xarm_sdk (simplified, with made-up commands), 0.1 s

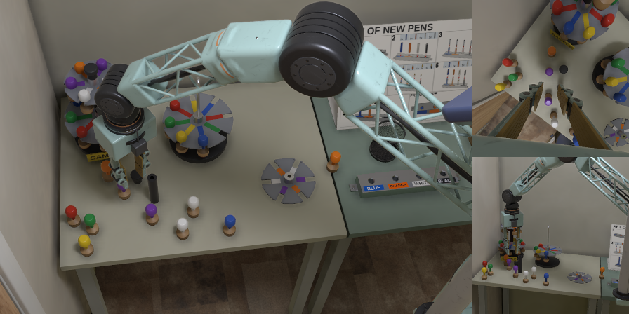R 475 827 931, 5 2 -100, 53 -85 1, 41. Camera -424 761 2296, 55 -12 -82, -15 -99 5
arm.set_servo_cartesian([475.3, 827.2, 931.4, 179.4, -2.8, 31.9])
arm.set_gripper_position(200)

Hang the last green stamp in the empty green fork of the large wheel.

arm.set_servo_cartesian([446.3, 876.9, 928.4, 180.2, -4.4, 37.4])
